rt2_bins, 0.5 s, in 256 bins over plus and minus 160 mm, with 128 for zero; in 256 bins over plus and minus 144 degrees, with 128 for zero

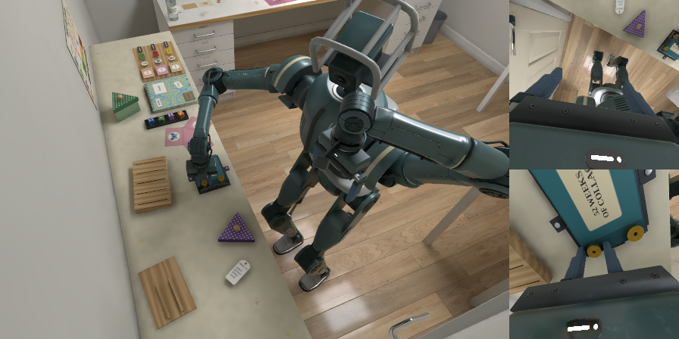R 431 -241 39, 1 0 -100, -91 42 -1, 33. L 279 215 481, 0 0 -100, 0 -100 0, 110. Base. Camera 698 500 1114, -35 -51 -79, -84 54 2

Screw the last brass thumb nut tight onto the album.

0 128 128 129 128 128 156 178 128 128 128 128 128 128 0 128 128 128
